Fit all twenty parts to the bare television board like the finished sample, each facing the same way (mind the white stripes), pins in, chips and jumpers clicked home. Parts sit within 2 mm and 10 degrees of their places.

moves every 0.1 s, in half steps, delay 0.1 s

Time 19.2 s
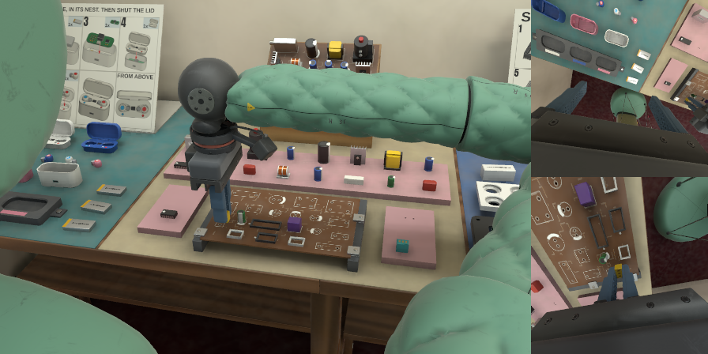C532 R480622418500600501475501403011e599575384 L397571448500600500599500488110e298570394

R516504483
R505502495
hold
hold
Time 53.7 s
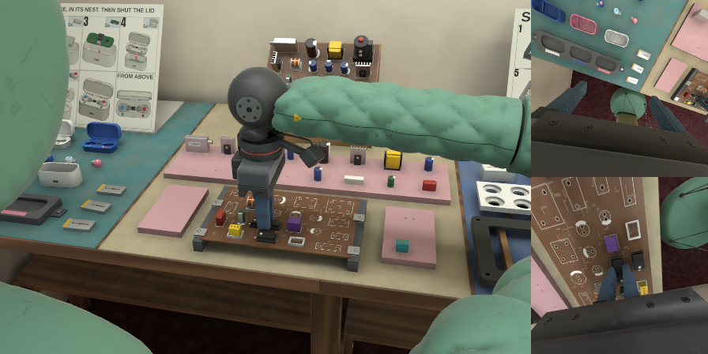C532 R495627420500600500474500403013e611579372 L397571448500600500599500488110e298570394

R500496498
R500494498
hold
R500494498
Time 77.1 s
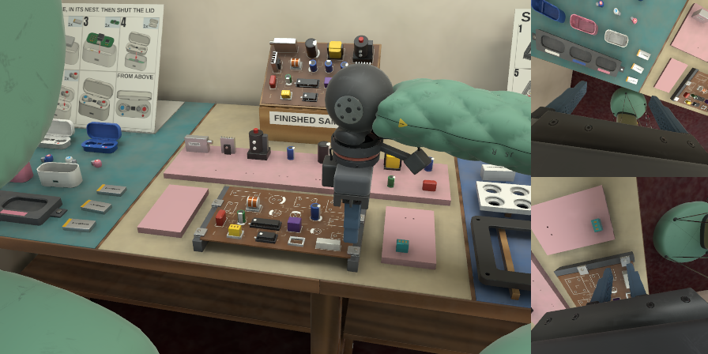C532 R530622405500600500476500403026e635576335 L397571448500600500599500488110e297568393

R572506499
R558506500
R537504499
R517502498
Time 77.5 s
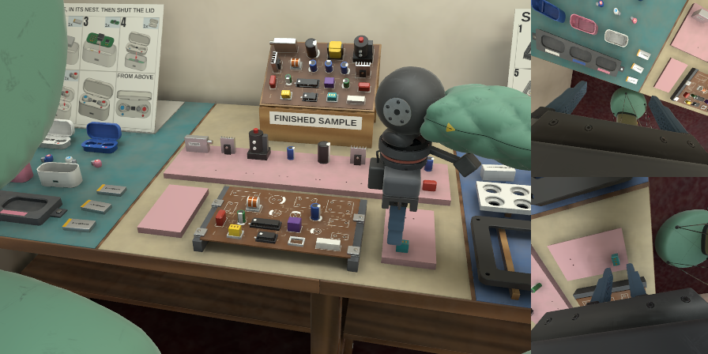C532 R546624405499600500476500403026e640576321 L397571448500600500599500488110e297568393

R502500499
hold
hold
hold
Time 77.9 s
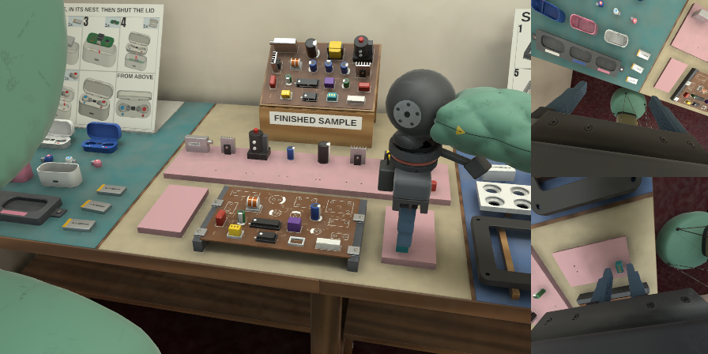C532 R548625405500600500476500403026e641577320 L397571448500600500599500488110e297568393

hold
hold
hold
R496496499
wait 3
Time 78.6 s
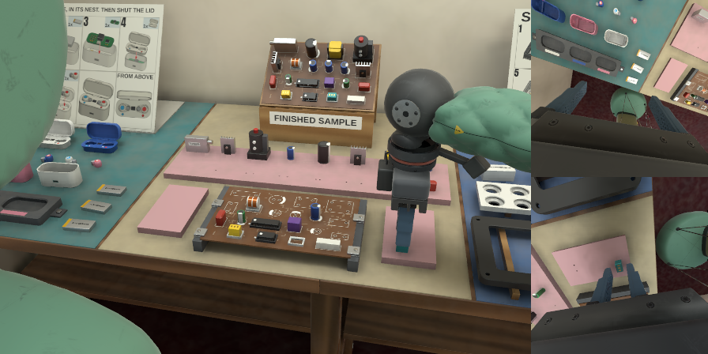C532 R547624405500600500476500403026e640576320 L397571448500600500599500488110e297568393

R500502498
R500508498
R500514498
R500514498
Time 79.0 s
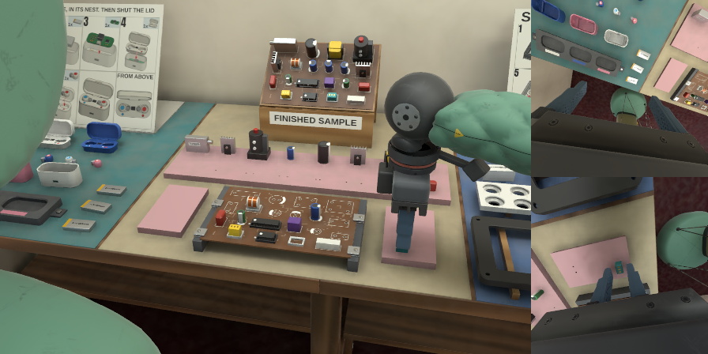C532 R548626405500600500476500403026e640577320 L397571448500600500599500488110e297568393

R499510498
R499506498
hold
hold
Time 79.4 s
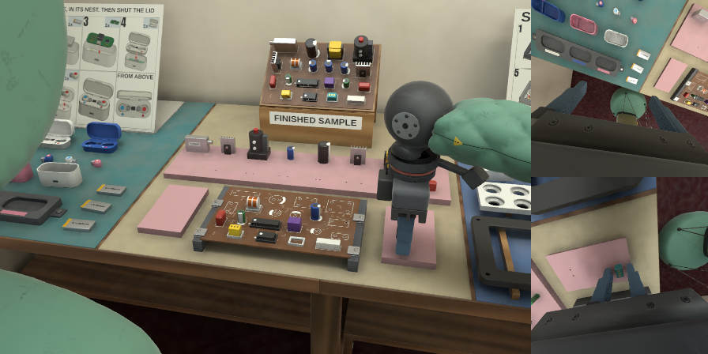C532 R548629405500600500476500403026e641578319 L397571448500600500599500488110e297568393

R499498498500502500474
hold
hold
hold
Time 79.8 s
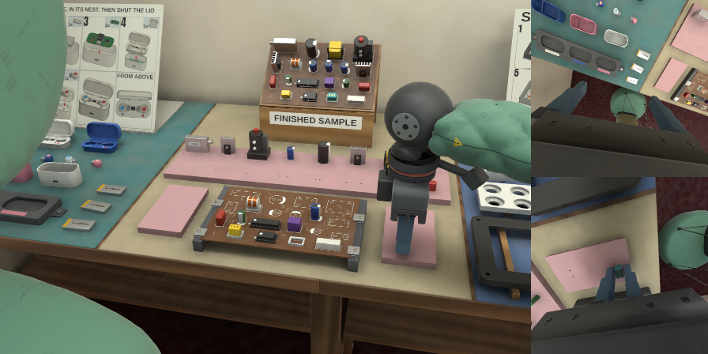C532 R548629405500600500475500403011e641578319 L397571448500600500599500488110e297568393

hold
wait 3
R494482499
R485466501
R462454503
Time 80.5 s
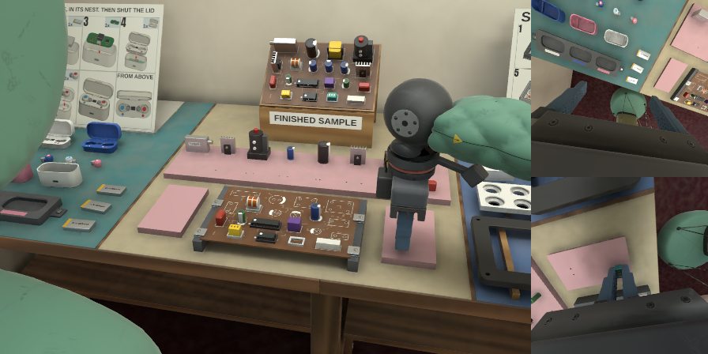C532 R547627405500600500475500403011e640578320 L397571448500600500599500488110e297568393

R439448504e478482567
R416458506e467482587 Le507500506
R402476507e457488599
R396492505
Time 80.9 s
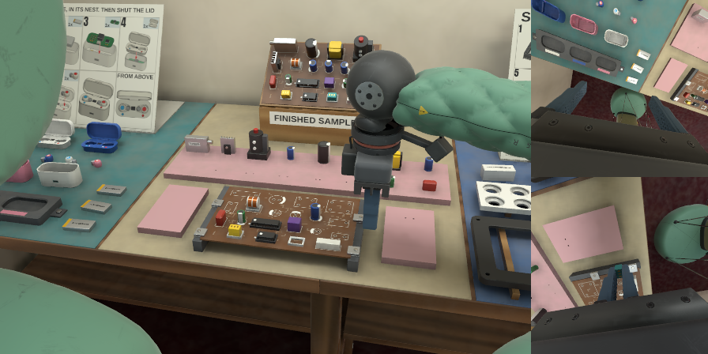C532 R532618406500600500475500403011e636574332 L397571448500600500599500488110e297568393

R400500506
R412514505
R429522503
R456522502
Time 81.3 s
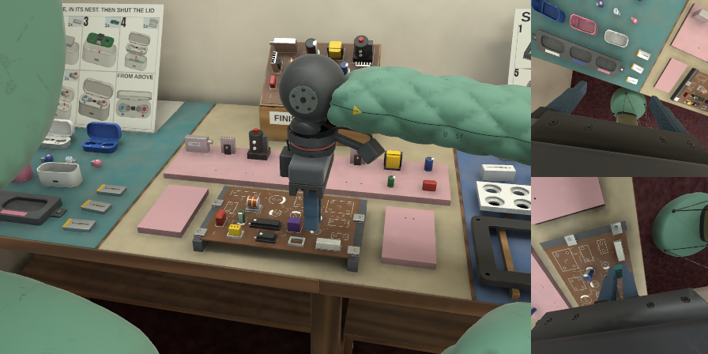C532 R511620408500600500475500403011e626574352 L397571448500600500599500487110e297568393

R480518499
R494510499
hold
hold
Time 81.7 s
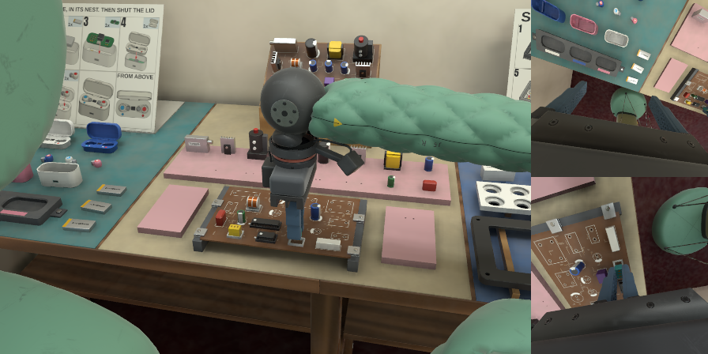C532 R507623409500600500475500403011e622576358 L397571448500600500599500488110e297568393

hold
hold
hold
R502498499
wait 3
R503500497
R503504497500500498500
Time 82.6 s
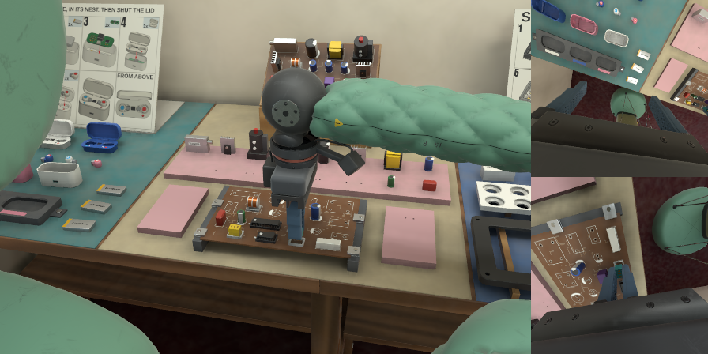C532 R507623409500600500475500403011e622576358 L397571448500600500599500488110e297568393

R500506498
R500506498
R500508498
R500508498
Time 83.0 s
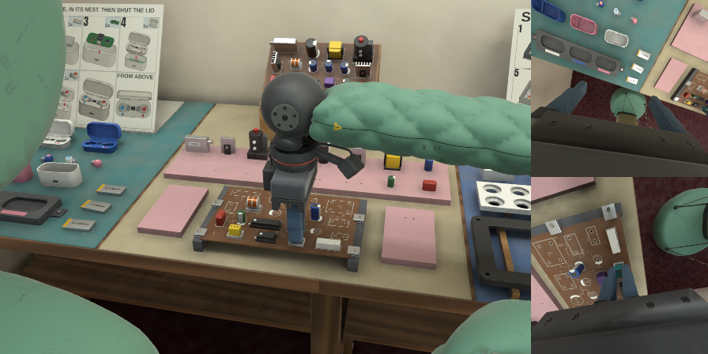C532 R507625409501600500475500403011e622577358 L397571448500600500599500488110e297568393

hold
hold
R500500498
R500498498
R502496499
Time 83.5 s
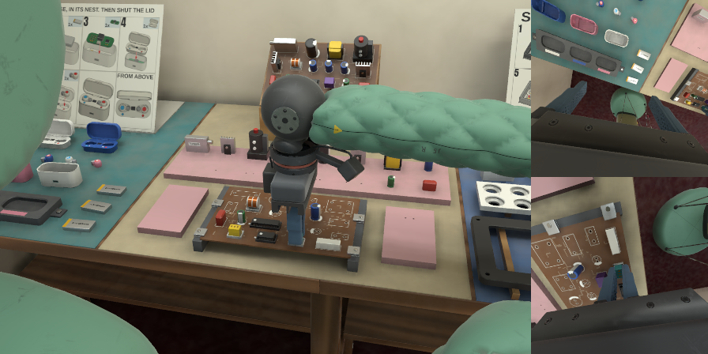C532 R507626409501600500475500403011e622577358 L397571448500600500599500488110e297568393

R502494499
hold
hold
R500494498500500500515
R500494498500500500508
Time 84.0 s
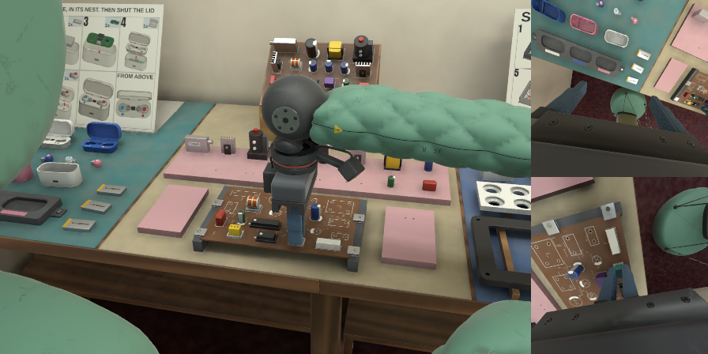C532 R507626409500600500475500403011e622578358 L397571448500600500599500488110e297568393

hold
hold
hold
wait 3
R500484498e499488504
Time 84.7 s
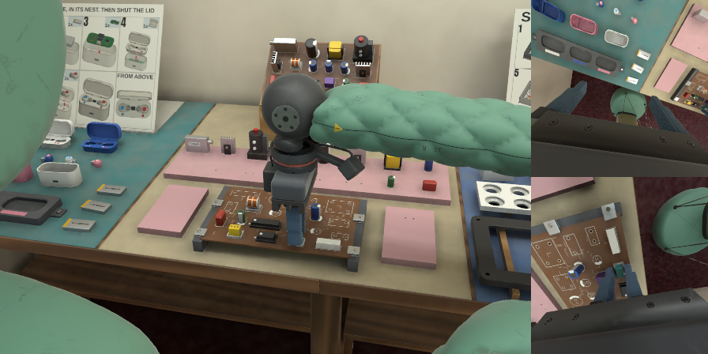C532 R507625409500600500475500403019e622577358 L397571448500600500599500488110e297568393

R502470499502498500500e497484503
R512462509502488500500
R526464521500476500508
R544476538500458500500
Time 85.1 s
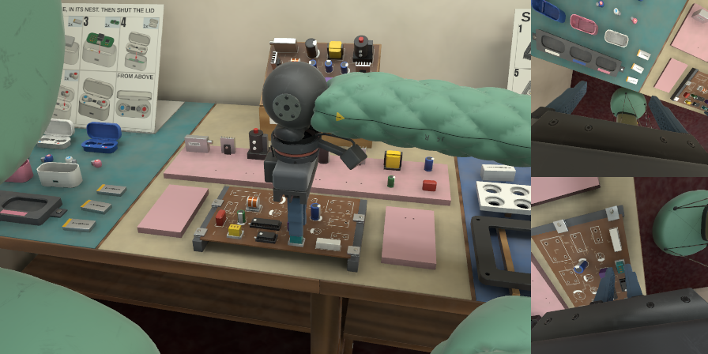C532 R508620409500600500479500402019e623574357 L397571448500600500599500488110e297568393

R561490554500442500500
R577500566500428500500
R579506571500422498500e508506483
R581508573500422498500e507504489
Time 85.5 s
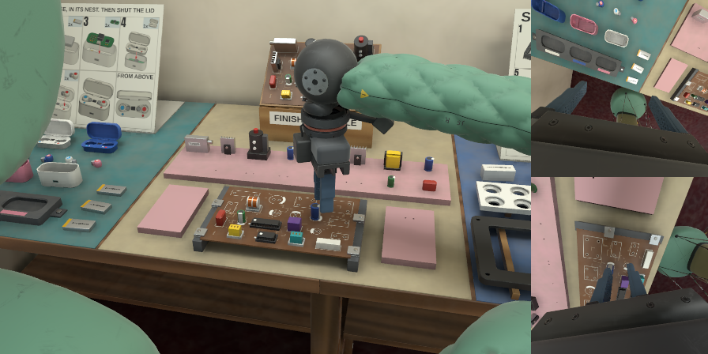C532 R521618421500600500521500402027e626575352 L397571448500600500599500488110e297568393

R580508575502420500500e506508493
R580510575502418500500
R583510574500420498500
R573510565500430498500
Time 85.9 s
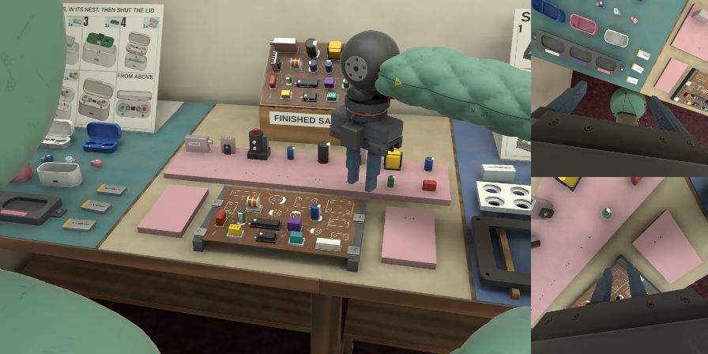C532 R539620438500600500574500433027e628576349 L397571448500600500599500488110e297568393

R561510554502440500500
R542508537502456500500
R520504517500478498500
R505502505500492498500
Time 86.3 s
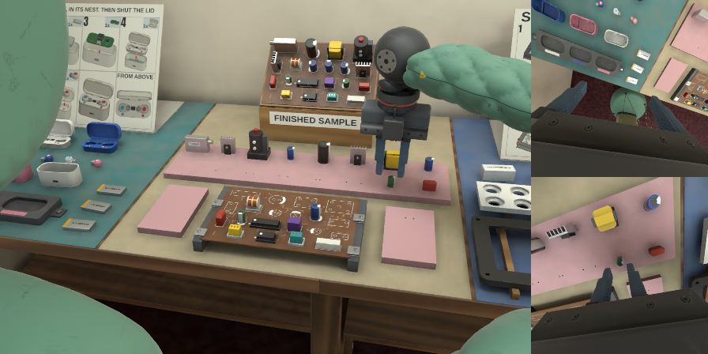C532 R553623450499600500596501471027e628577349 L397571448500600500599500488110e297568393

R500498500
hold
hold
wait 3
R497496497
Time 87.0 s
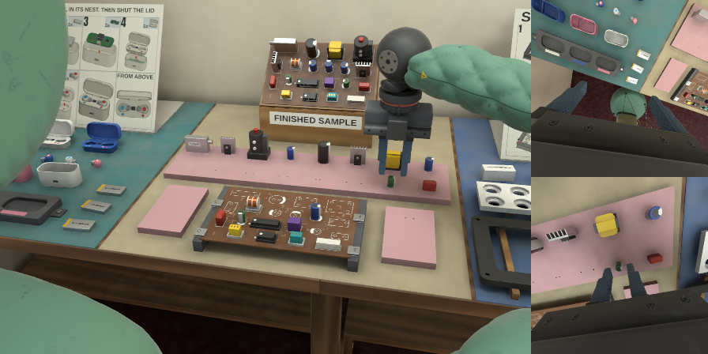C532 R554624451500600500597500475027e628578349 L397571448500600500599500488110e297568393

hold
hold
hold
R500504500
R500512500
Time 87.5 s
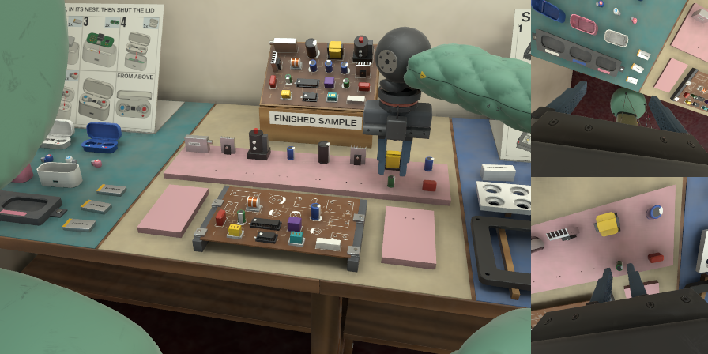C532 R553624451500600500597500475027e628577349 L397571448500600500599500488110e297568393

R499516498
R499516498
R500512498
R500508498
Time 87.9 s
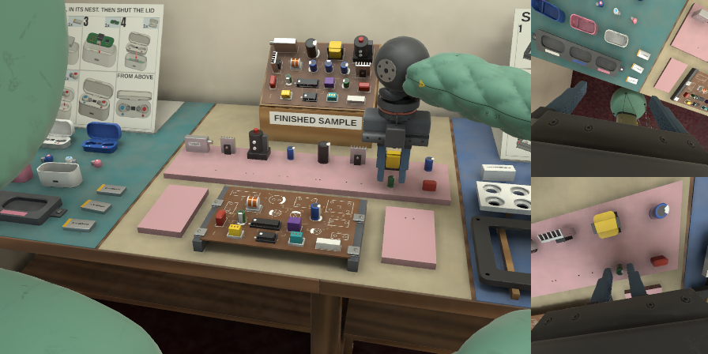C532 R553628451500600500597500475027e628579349 L397571448500600500599500488110e297568393

hold
hold
R499498498500500500473
hold
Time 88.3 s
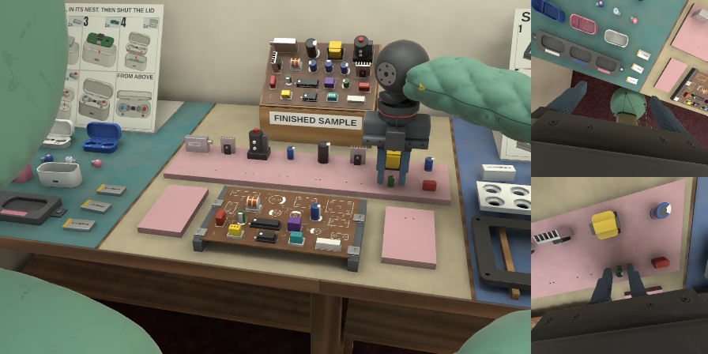C532 R553629451500600500597500475027e628580349 L397571448500600500599500488110e297568393

hold
hold
R500496498
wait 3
R499482498e493490513
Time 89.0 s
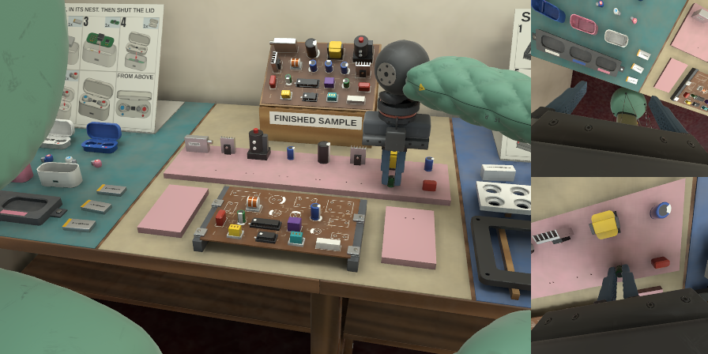C532 R553629451500600500597500475011e628580349 L397571448500600500599500488110e297568393

R497468497502504500500
R492456492502516500500
R487452486500528500500
R482464481500542500500
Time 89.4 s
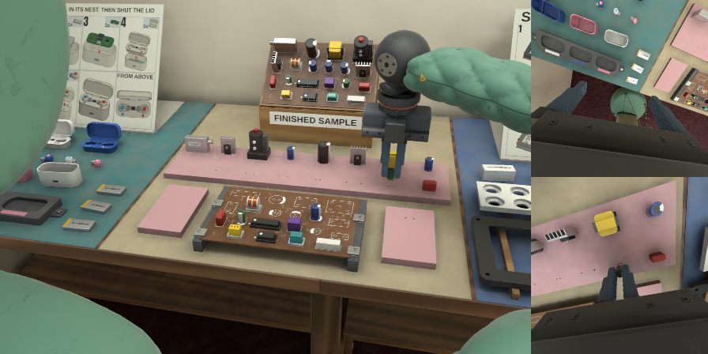C532 R553623451500600501595500470011e628577349 L397571448500600500599500488110e297568393

R479480478500554500500
R474492473500564500500
R468496470500572500500
R465498465500582500500e496500509
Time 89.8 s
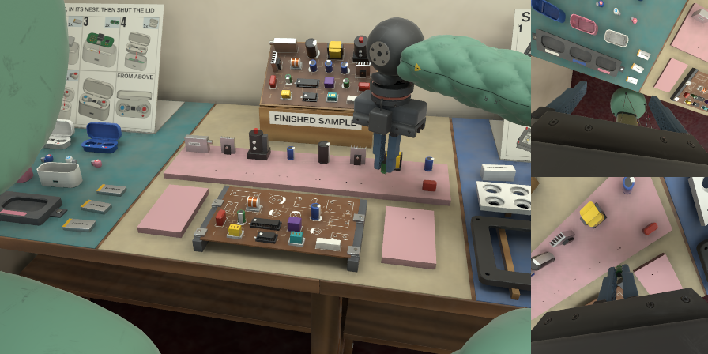C532 R548619446500600501576500435011e628575349 L397571448500600500599500488110e297568393

R464498462500588502500e496498507
R460496459500592502500e496502509
R460498459500592500500e493502511
R462498462500594500500e493498511
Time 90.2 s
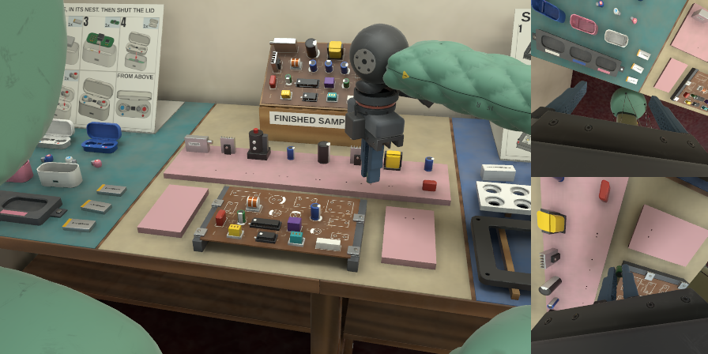C532 R540619438500600500520500402011e628575348 L397571448500600500599500488110e297568393

R460496461500596502500
R460496461500594502500
R462498462500592500500
R462498462500592500500
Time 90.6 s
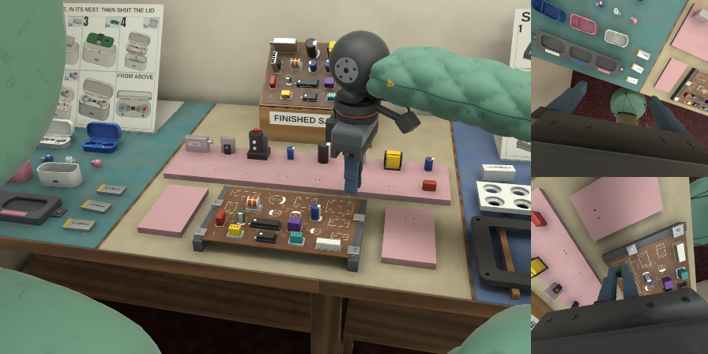C532 R531618430500600500450500413011e628574349 L397571448500600500599500488110e297568393

R462498462500592500500e490498516
R464498462500588500500e487494518
R465496465500582502500e493498513
R471498468500572502500
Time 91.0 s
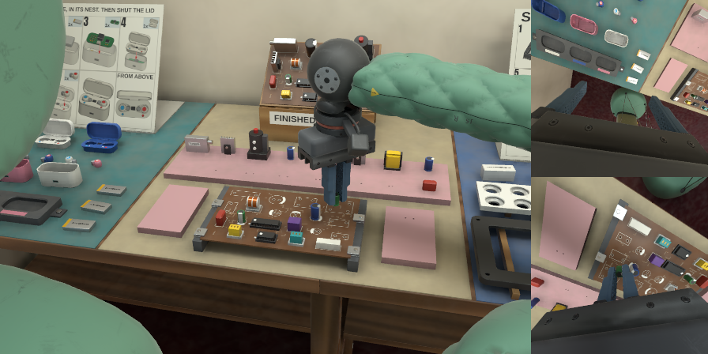C532 R523619422500600500406501465011e626573351 L397571448500600500599500488110e297567393

R476500473500562500500
R479506478500552500500
R483512484500540500500
R491516487500524500500
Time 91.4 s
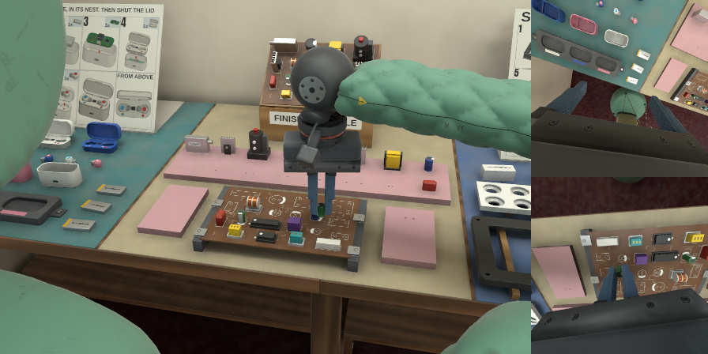C532 R517619417500600500401500513011e625574353 L397571448500600500599500488110e297568393

R496514493500512500500
R499508498
R499502498
hold
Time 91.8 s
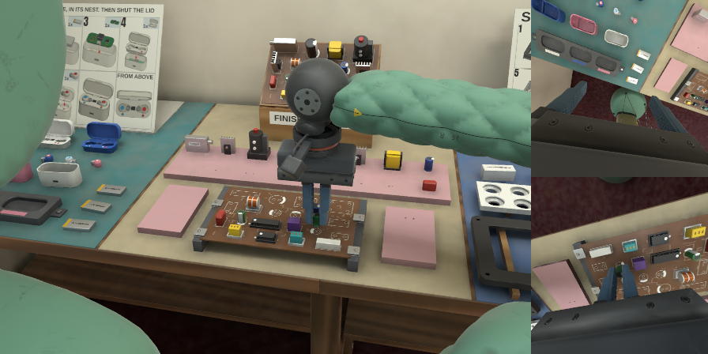C532 R516623415500600500403500525011e625575353 L397571448500600500599500488110e297568393

hold
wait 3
R502498499
hold
hold
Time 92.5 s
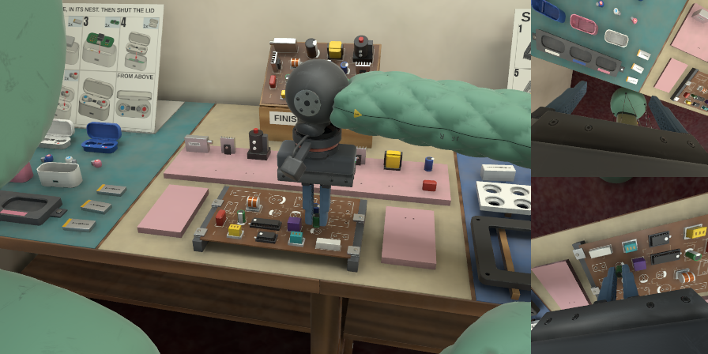C532 R516623415500600500403500525011e625575353 L397571448500600500599500488110e297568393

hold
R500500498500502500500
R500502498
R500506500
R500510498
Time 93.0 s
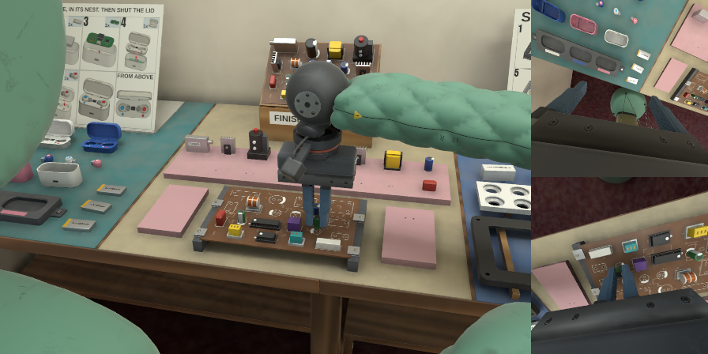C532 R516624415500600500403500526011e625576353 L397571448500600500599500488110e297568393

R500508498
R500504498
R500502498
hold
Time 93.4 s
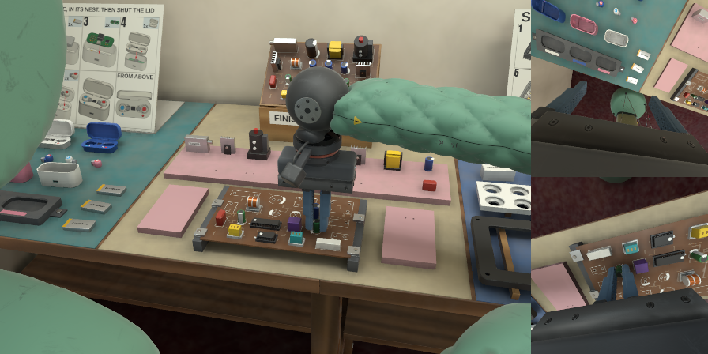C532 R516626415500600500403500526011e625577353 L397571448500600500599500488110e297568393

hold
R500498498500500500515
R500498498500500500509
hold
hold
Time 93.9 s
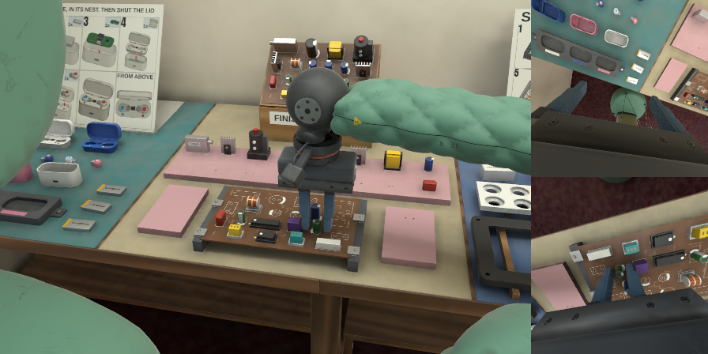C532 R516626415500600500403500526023e625577353 L397571448500600500599500488110e297568393

hold
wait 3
R500484498
R500472498e499488506
R504466501500496500500e497486505
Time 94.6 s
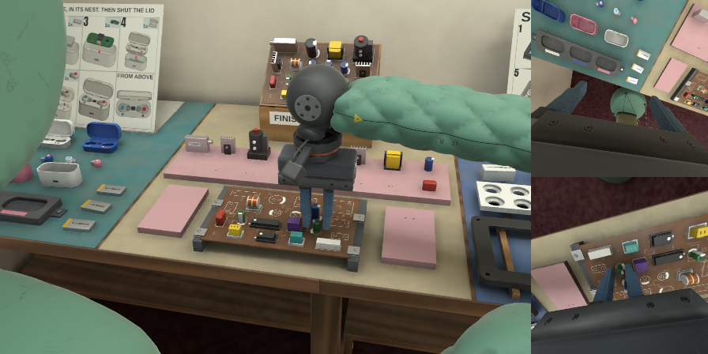C532 R516624415500600500403500526020e625576353 L397571448500600500599500488110e297568393

R511466505500490500506e500488500
R535478519500472500500e507498489
R558492533500452500500e513508479
R580500544500436500500e518508469
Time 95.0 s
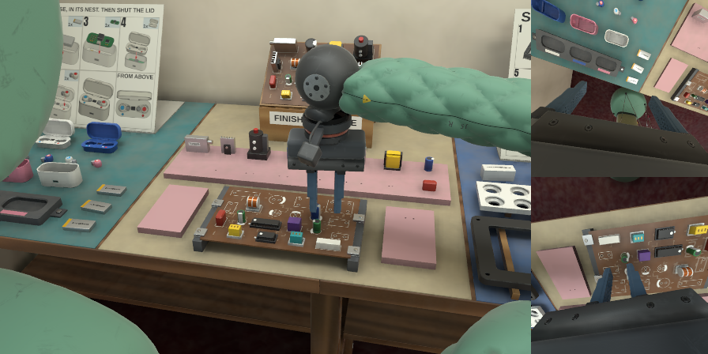C532 R521619419500600500400500509026e626573351 L397571448500600500599500488110e297568393

R589504548500426500500e518508469
R596506552500420500500e515512473
R592506551502422500500e512510478
R591508551502424500500e508508483
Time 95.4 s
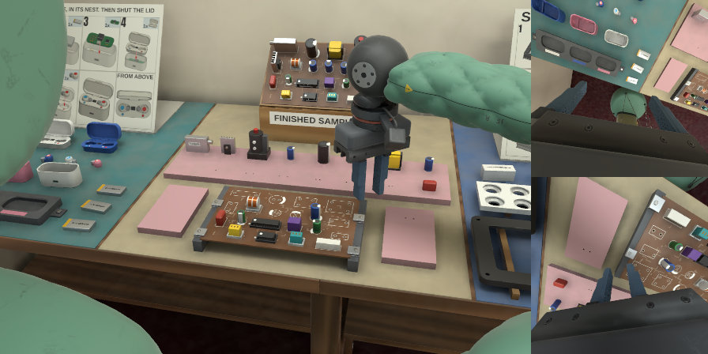C532 R541620430500600499411500455026e631575343 L397571448500600500599500488110e297568393

R590508553500422498500e504506493
R590508553500422498500e500508498
R581508547502430500500e500506500
R573508540502438500500
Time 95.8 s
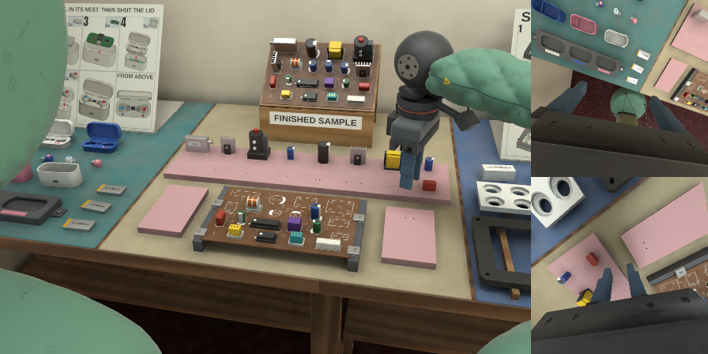C532 R561623442500600499451499413026e633576339 L397571448500600500599500488110e297568393

R545504525502460499500
R521502513500480498500
R505500503500492498500
hold
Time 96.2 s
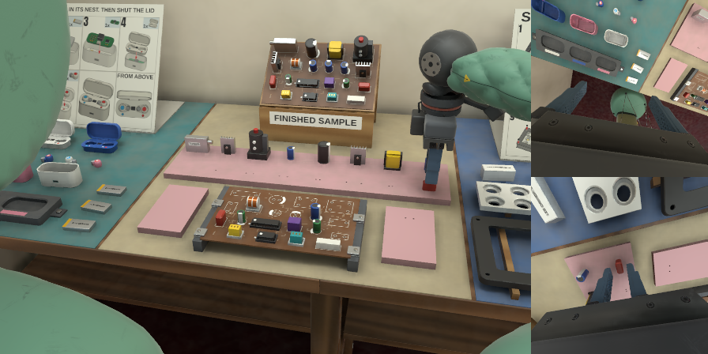C532 R570624447500600500475500403026e634576338 L397571448500600500599500488110e297568393

hold
R499496498
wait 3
R496496499
hold
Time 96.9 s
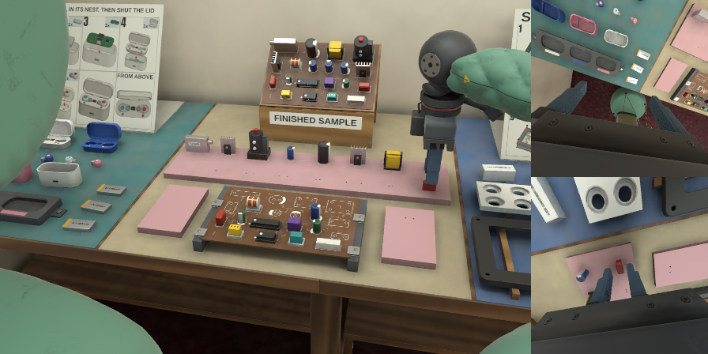C532 R570624447500600500475500403026e634576338 L397571448500600500599500488110e297568393

R499496498
hold
R499498498
R499504498
R499510498
R500514498
